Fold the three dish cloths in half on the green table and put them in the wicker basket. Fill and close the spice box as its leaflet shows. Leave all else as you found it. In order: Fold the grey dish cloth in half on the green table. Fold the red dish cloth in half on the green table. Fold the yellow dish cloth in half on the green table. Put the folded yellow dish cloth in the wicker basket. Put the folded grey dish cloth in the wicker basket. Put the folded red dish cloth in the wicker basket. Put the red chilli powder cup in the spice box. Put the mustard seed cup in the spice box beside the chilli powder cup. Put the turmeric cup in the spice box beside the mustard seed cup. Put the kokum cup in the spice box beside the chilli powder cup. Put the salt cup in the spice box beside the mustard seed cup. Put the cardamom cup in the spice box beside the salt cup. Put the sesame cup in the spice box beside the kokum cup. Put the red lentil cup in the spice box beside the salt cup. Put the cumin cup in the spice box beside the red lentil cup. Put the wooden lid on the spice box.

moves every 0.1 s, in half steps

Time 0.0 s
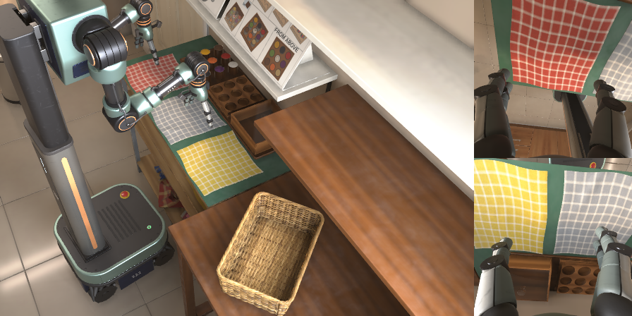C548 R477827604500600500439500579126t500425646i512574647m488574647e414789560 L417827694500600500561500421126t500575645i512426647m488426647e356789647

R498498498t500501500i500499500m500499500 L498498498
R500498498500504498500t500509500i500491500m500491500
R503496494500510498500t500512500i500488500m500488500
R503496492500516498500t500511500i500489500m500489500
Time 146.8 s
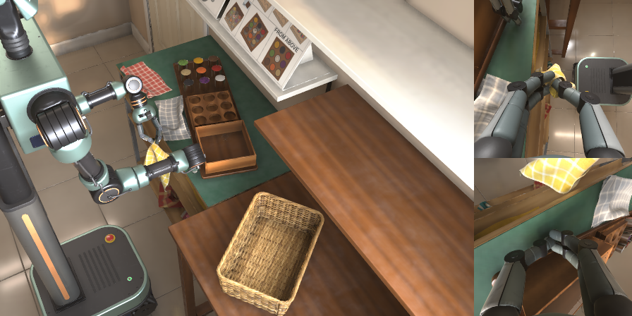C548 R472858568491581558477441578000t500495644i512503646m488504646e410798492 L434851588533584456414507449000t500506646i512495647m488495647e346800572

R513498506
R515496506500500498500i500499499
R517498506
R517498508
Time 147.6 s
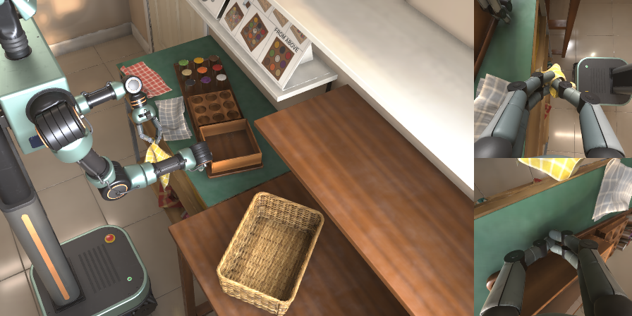C548 R478858571491581558477441578000t500494644i512502646m488502644e417797494 L433851588533584456414507449000t500506646i512495647m488495647e346800572

R521498510
R521498510
hold
hold
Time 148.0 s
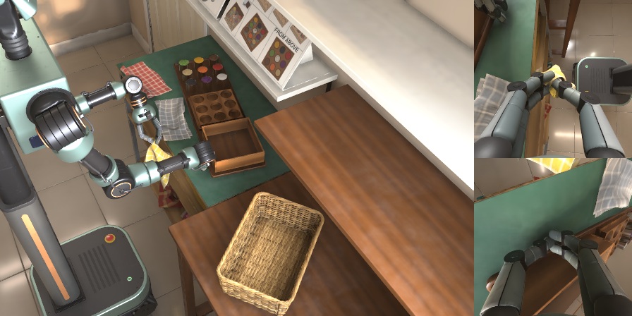C548 R480858571491581558477441578000t500494644i512502646m488502644e419796496 L434851588533584456414507449000t500506646i512495647m488495647e346800572

hold
hold
hold
hold
hold
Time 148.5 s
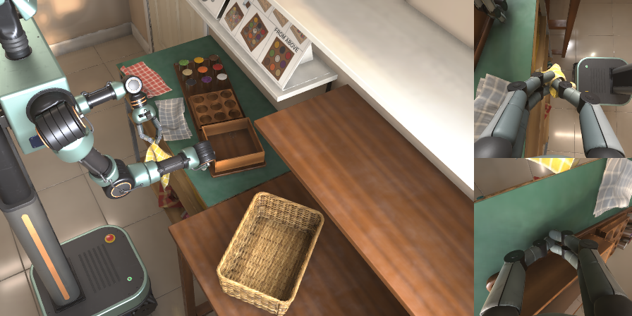C548 R480858571491581558477441578000t500494644i512502646m488502644e419796496 L434851588533584456414507449000t500506646i512495647m488495647e346800572

hold
hold
Rm500503502
hold
hold
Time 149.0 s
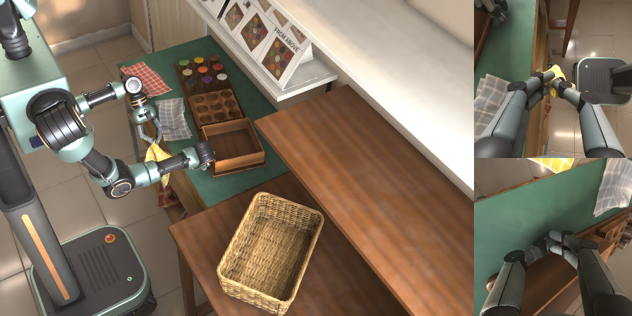C548 R480858571491581558477441578000t500494644i512502646m488502644e419796496 L434851588533584456414507449000t500506646i512495647m488495647e346800572

R508498505 L498490504502500498500
L493478505504500496500
R510498505500498498500t500500499 L493472507505500494500
R511498505 L493474507505498494500
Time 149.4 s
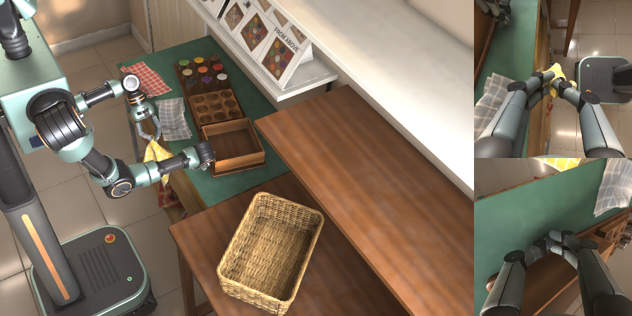C548 R480858572491581558477441578000t500494644i512502646m488502644e420796496 L433848589534584458414510450000t500506646i512495647m488495647e345800572

R513498507500498498500 L493472509507498495500t500473483i500521488m500523488
R511498507 L493466511507500493500t500478488i500517491m500518491
R511498507500498498500 L494460513507500491500t500484492i500513494m500514494
R513498507500498498500t500501500 L493458513509500491500
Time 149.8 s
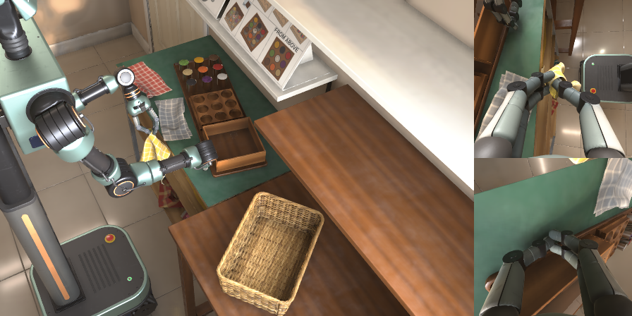C548 R481858572490581558475442578000t500494644i512502645m488502644e422795496 L431840591540584463416518450000t500506646i512495647m488495647e341800571

R515498508500498498500 L493458513509500493500
R513498507500498498500 L494456513509500493500
R513498507500498498500 L494454515509498491500
R513498509500498498500i500499500 L494454515509498489500
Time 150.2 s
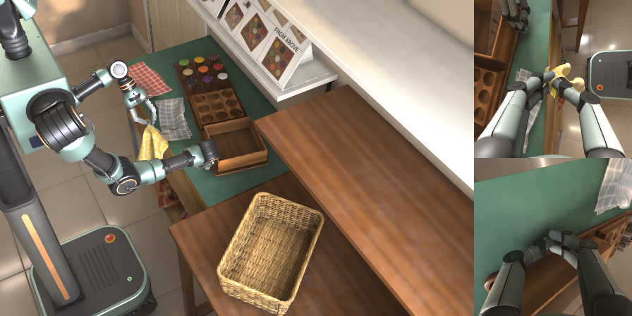C548 R483858572489581557474442577000t500494644i512502645m488501644e424794497 L430831594545584470417527451000t500506646i512495647m488495647e338800571

R515498510500498498500 L496454516509500491500
R515498510500496498500 L498452516509500491500
R515498510m500504502 L498454516509498489500
R515498510500498498500 L498452516511498487500
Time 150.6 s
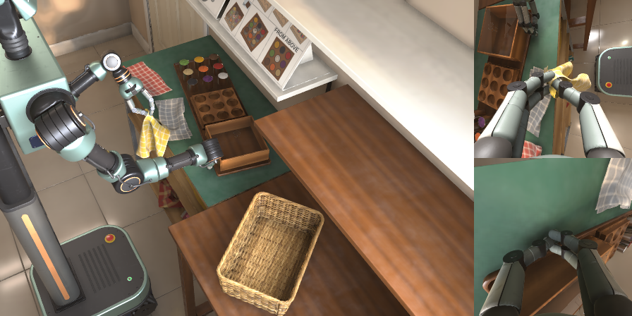C548 R485858573488582556472443577000t500493644i512502646m488501644e427793499 L430821598552582476420536452000t500506646i512495647m488495647e336800572

R515498510 L500452516511498487500
R513498509 L502454516511498487500
R515498510500498498500 L504454519511498487500
R517498512 L506456519511498487500
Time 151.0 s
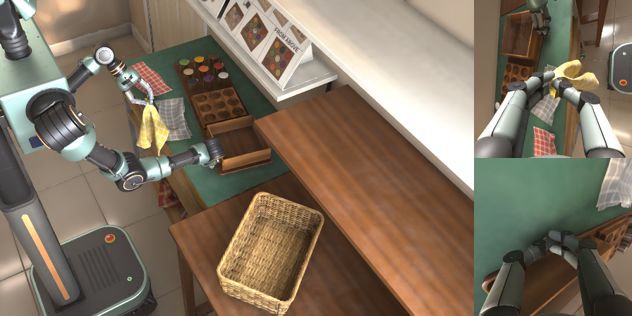C548 R487858574487582556471443577000t500493644i512502646m488501644e429791500 L430811602560578484425548455000t500506646i512495647m488495647e335800574

R517498512t500501500 L508458519511498487500
R515498510500500496500t500500499 L510460521511498489500
R515498510 L510460521511496489500t500483491
R513498509500498498500 L510462519511496489500
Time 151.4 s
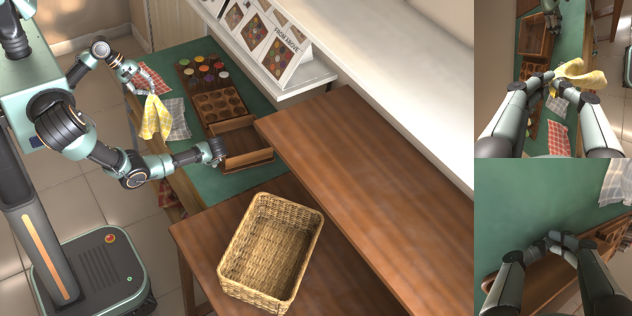C548 R489858575488582556470444577000t500493643i512502646m488501644e431790501 L432802606567574491430558458000t500506646i512495647m488495647e335800577

R513498509t500501500 L512464517509498489500
R515496510 L512468517509498489500
R515498510500500498500 L512470517509498489500
R513498509 L510472517509498491500
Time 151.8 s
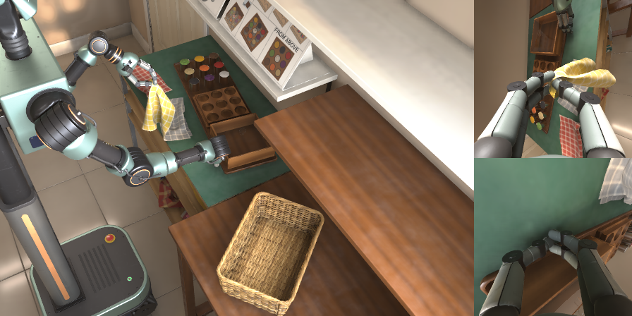C548 R491858576487582555469444577000t500493644i512501646m488501644e434788502 L435794610573569498436566461000t500506646i512495647m488495647e336800580

R511496507 L509474513507498493500
R511496509500500496500m500505502 L507478511505500494500
L505488507502500496500
L502496502
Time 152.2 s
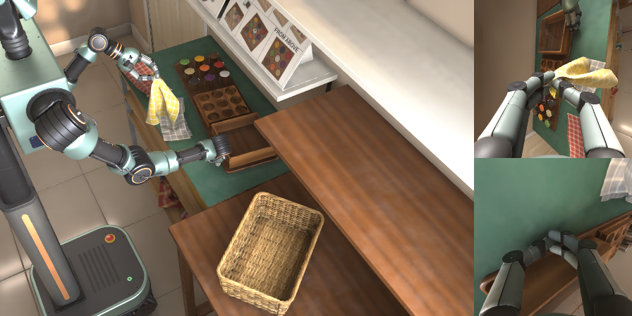C548 R492858577488583555468445577000t500493644i512501646m488501643e435788503 L437790613575566501439570464000t500506646i512495647m488495647e338800582

hold
hold
R504498504
R502498502 B501500500
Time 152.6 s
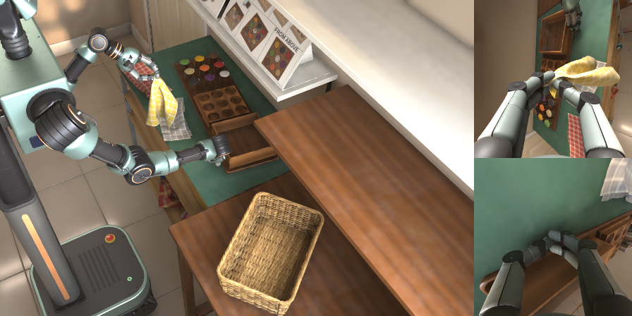C548 R492858577488583555468445577000t500493644i512501646m488502644e435788503 L437790613575566501439570463000t500506646i512495647m488495647e338800582

R498496500 B503500500
R494496499 B506500500
R490498497m500503502 B508500500
R487498494 B509500500
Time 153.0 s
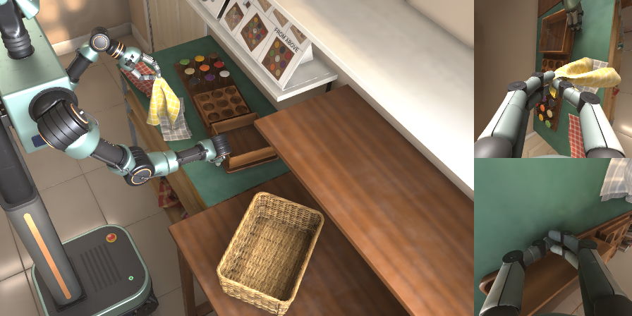C548 R492858577488583555468445577000t500493644i512502646m488502644e434789503 L438790614575566501439570463000t500506646i512495647m488495647e339800583

R485498492 B510500500
R483498492 B511500500
R481498492 B513500500
R479498490 B514500500
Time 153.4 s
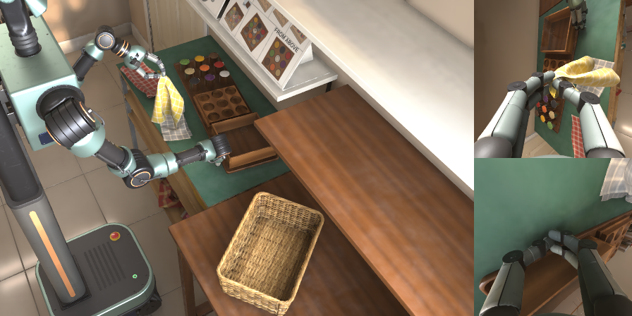C548 R492858577488583555468445577000t500493644i512502646m488502644e433792503 L443790616575566501439570463000t500506646i512495647m488495647e344800586

R475498487 B515500500
R475498487m500503502 B516500500
R473498487 B516500500
R473498487 B516500500
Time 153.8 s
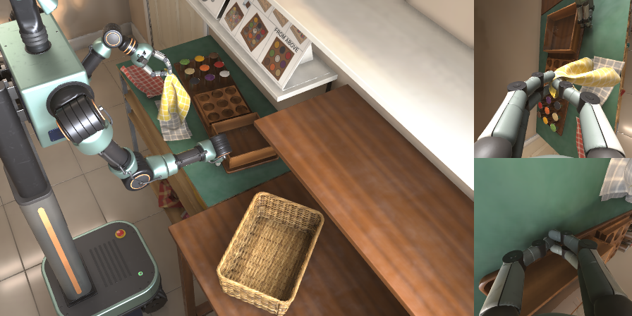C548 R492858577488583555468444577000t500493644i512502646m488502644e433795503 L448790619575566501439570463000t500506646i512495647m488495647e349800589

R473498487 B516500500
R473498487500498500500 B516500500
R473498487 B516500500
R473498487 B516500499
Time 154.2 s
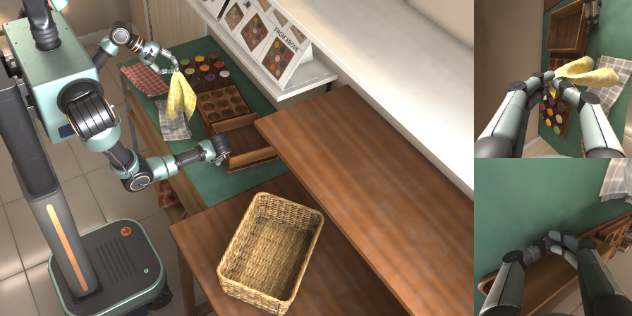C548 R492858577488583555467445577000t500493644i512502646m488502644e432797504 L454790623575566501439570463000t500506646i512495647m488495647e355800593

R475498487m500502501 B515500499
R477498487 B514500500
R481498488m500502501 B512500500
R483498490 B511500500
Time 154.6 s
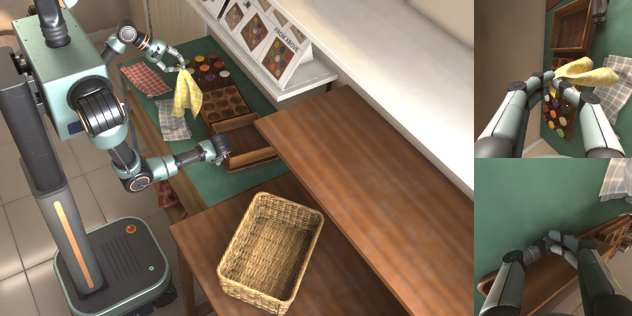C548 R492858577488583555467445577000t500493644i512502646m488502644e432799504 L460790626575566501439570463000t500506646i512495647m488495647e361800596

R485498492 B510500500
R489498495 B508500500
R492498495 B506500500
R494498497 B504500500
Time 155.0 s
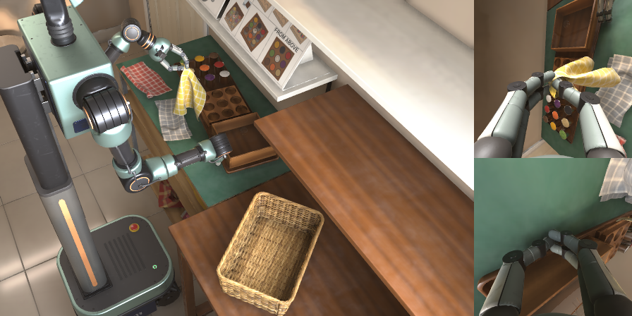C548 R492858577488583555467445577000t500493644i512502646m488502644e432799504 L463790628575566501439570463000t500506646i512495647m488495647e364800598

B503500500
R500498500
hold
Rt500501500
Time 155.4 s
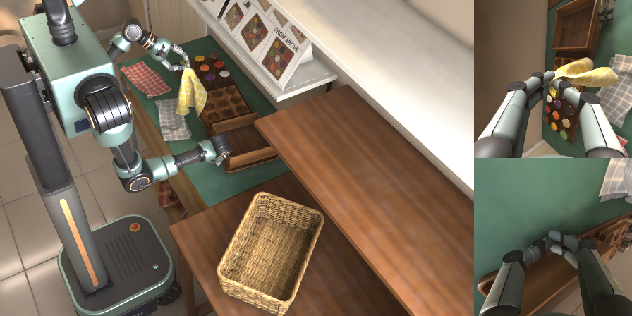C548 R492858577488583555467445577000t500493644i512502646m488502644e432799504 L464790629575566501439570464000t500506646i512495647m488495647e364800598

hold
hold
R500498500500500500500
hold
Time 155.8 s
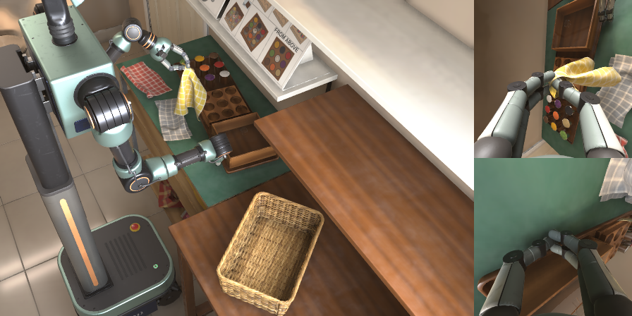C548 R492858577488583555467445577000t500493644i512502646m488502644e432799504 L464790629575566501439570463000t500506646i512495647m488495647e364800598

hold
hold
hold
hold
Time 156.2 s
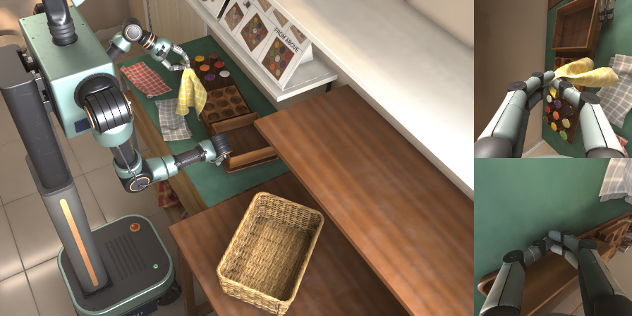C548 R492858577487583555468445577000t500493644i512502646m488503645e432799504 L464790629575566501439570463000t500506646i512495647m488495647e364800598

Rt500501500
hold
hold
hold
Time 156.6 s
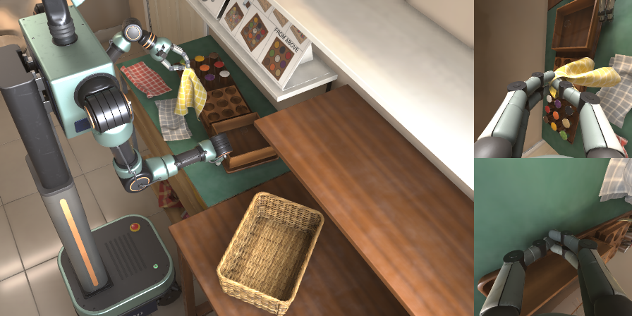C548 R492858577487583555468445577000t500494644i512502646m488503645e432799504 L464790629575566501439570463000t500506646i512495647m488495647e364800598

Rm500501501
hold
hold
hold
hold
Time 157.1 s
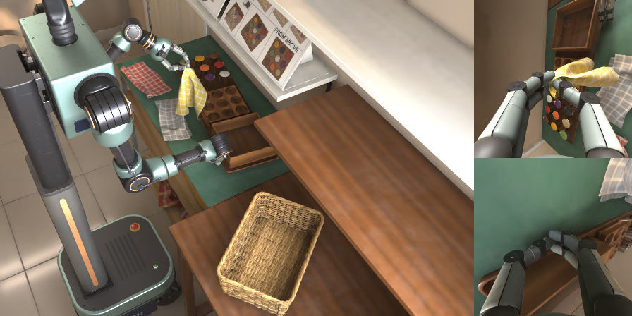C548 R492858577488583555468445577000t500494644i512502646m488503645e432799504 L464790629575566501439570463000t500506646i512495647m488495647e364800598

hold
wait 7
R502500502
R506500505500498500500
R511500509
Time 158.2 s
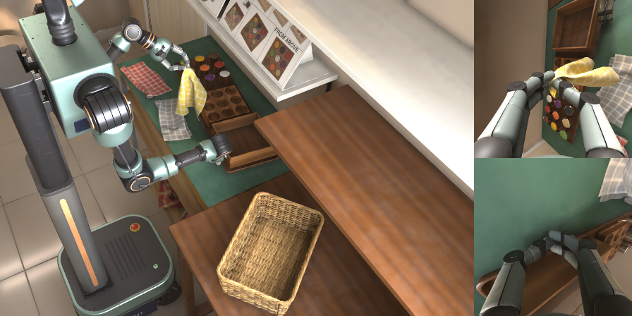C548 R492858578487583555467444576000t500494644i512502646m488502645e432799504 L464790628575566501439570464000t500506646i512495647m488495647e364800598

R515500512502498498500
R519498514502498498500
R521498514
R520500516502498500500
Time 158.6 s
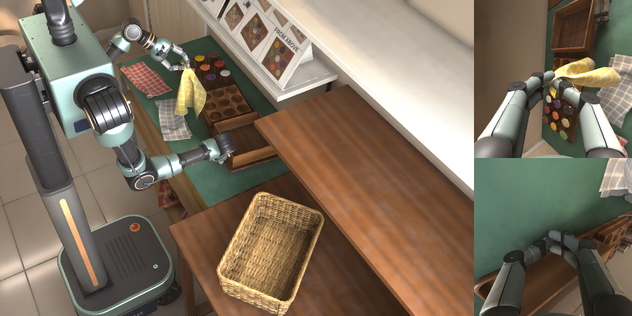C548 R494858579486583555466444576000t500493644i512502646m488501644e436799506 L464790628575566501439570464000t500506646i512495647m488495647e364800598

R520498518502496498500m500503502
R520498518
R522498519500496498500
R522498519502496500500
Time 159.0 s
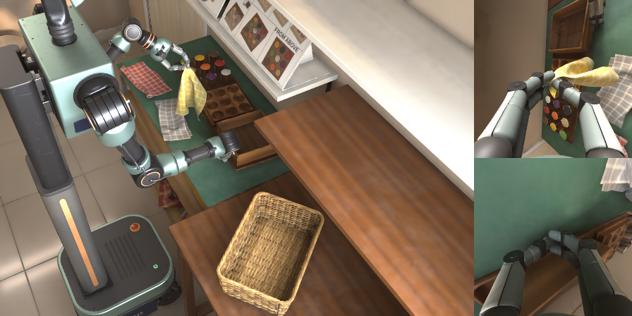C548 R498858582484582555464444574000t500493644i512502646m488501644e440798508 L463790628575566501439570464000t500506646i512495647m488495647e364800598

R522498521502496500500
R522500521
R524498521502496498500m500504502
R524498521502496498500
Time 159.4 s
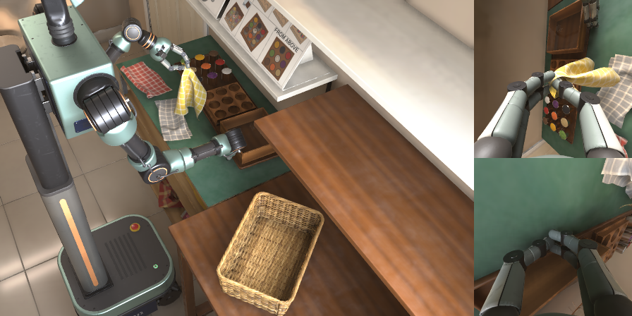C548 R502858585482582555462443573000t500493644i512502646m488501644e446796511 L463790628575566501439570464000t500506646i512495647m488495647e364800598

R524498521502496498500
R522498521
R522498521500498498500
R522498523500496498500
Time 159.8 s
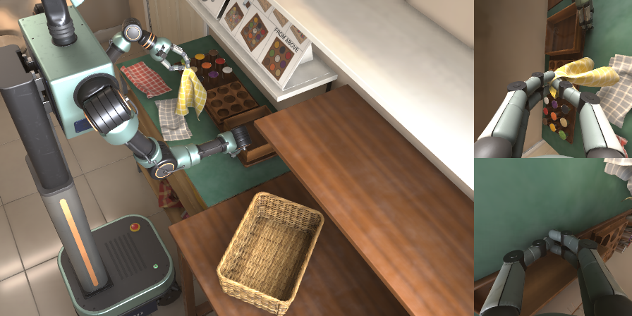C548 R506858588481582554460443572000t500494644i512502646m488501644e451794514 L464790628575566501439570464000t500506646i512495647m488495647e364800598

R522498523502496498500
R520498520502496498500
R520498518m500504502
R520498520500498498500t500500499
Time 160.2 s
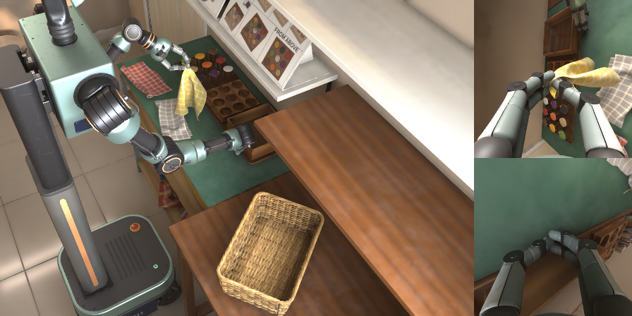C548 R509858591479582554458443571000t500494644i512502646m488501643e456791517 L464790628575566501439570464000t500506646i512495647m488495647e364800598

R520498520500496500500
R518498520
R518498518502498498500m500505503
R516498516
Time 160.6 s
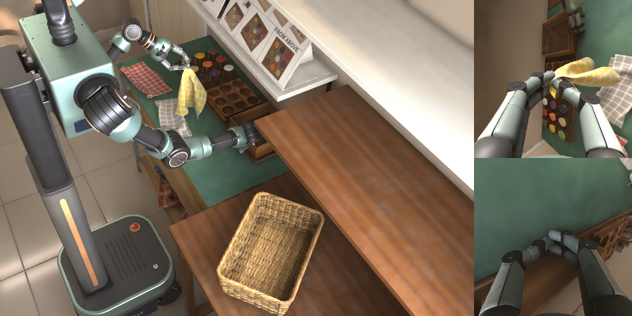C548 R512858593478582554457443570000t500493643i512502646m488501643e461787520 L464790628575566501439570464000t500506646i512495647m488495647e364800598

R514498516500498498500m500505503
R514498516500498498500
R512498515
hold
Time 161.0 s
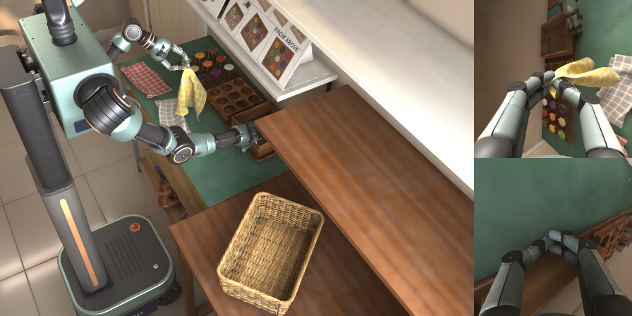C548 R514858595478582553456443569000t500493643i512502646m488501643e465785522 L464790628575566501439570464000t500506646i512495647m488495647e364800598

hold
R496492502
R487486494
R477482485
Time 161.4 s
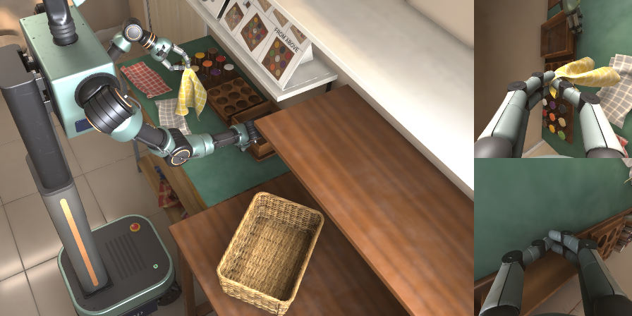C548 R513856594478582553456443569000t500493643i512502646m488505646e462786521 L464790629575566501439570463000t500506646i512495647m488495647e364800598

R472480477
R469478470500498496500
R469478466499500490500
R469476466497500488500m500499500
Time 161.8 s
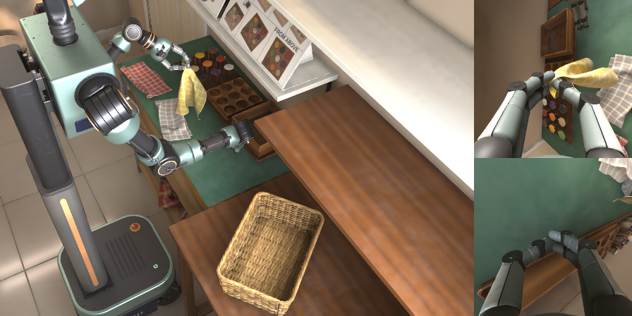C548 R507852588482583553453446569000t500493643i512502646m488505646e452793515 L464790628575566501439570463000t500506646i512495647m488495647e364800598

R472476465497500490500
R474476463497500490500
R474476461497500488500
R476476461497500488500t500501501
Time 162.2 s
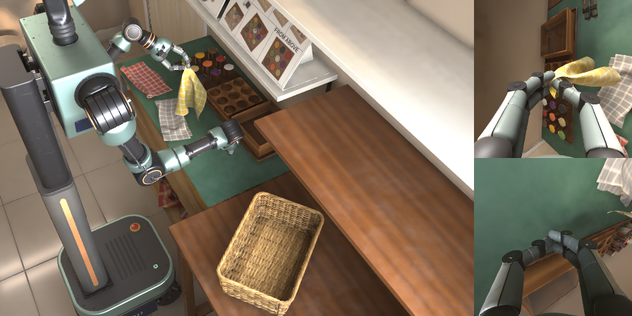C548 R501847580490585551448452571000t500493643i512502646m488504646e441797510 L464790629575566501439570463000t500506646i512495647m488495647e364800598

R478478461497500490500
R480480462497500490500t500501500
R484482464497500490500
R487486468497502492500
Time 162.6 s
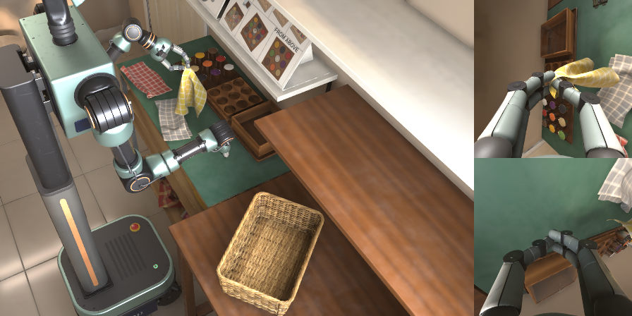C548 R498843572497587549445458572000t500493644i512502646m488505646e432799504 L464790629575566501439570463000t500506646i512495647m488495647e364800598

R491488475499502494500
R494492483
hold
Rt500501500
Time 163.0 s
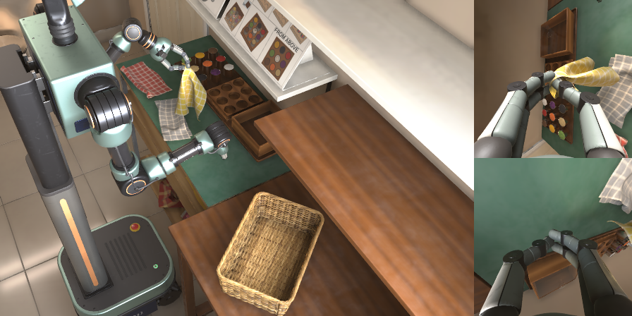C548 R497842569499587549445459573000t500493644i512502646m488505646e429800501 L464790629575566501439570463000t500506646i512495647m488495647e364800598

hold
hold
hold
hold
hold
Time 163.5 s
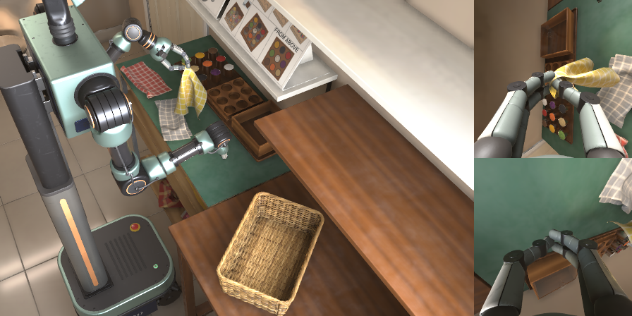C548 R497842570499587549445459572000t500494644i512502646m488505646e429800501 L464790629575566501439570463000t500506646i512495647m488495647e364800598

hold
hold
hold
hold
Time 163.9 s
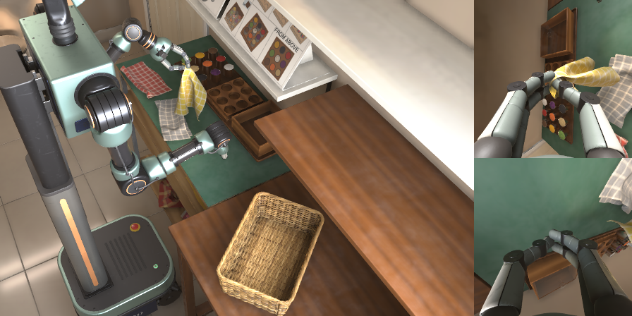C548 R497842570499587549445459572000t500494644i512502646m488505646e429800501 L464790629575566501439570463000t500506646i512495647m488495647e364800598

Rt500501500
hold
hold
hold
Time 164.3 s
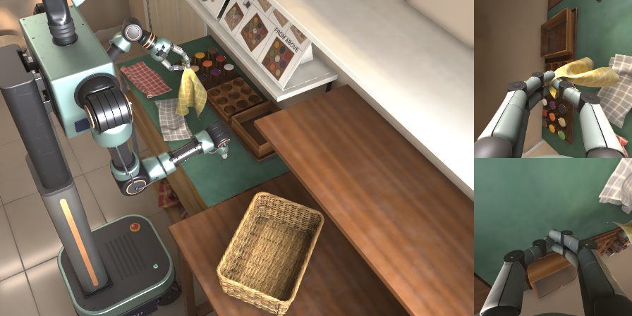C548 R497842570499587549445459572000t500494644i512502646m488505646e429800501 L464790629575566501439570463000t500506646i512495647m488495647e364800598

hold
hold
B499498497
B495492487
B489483471
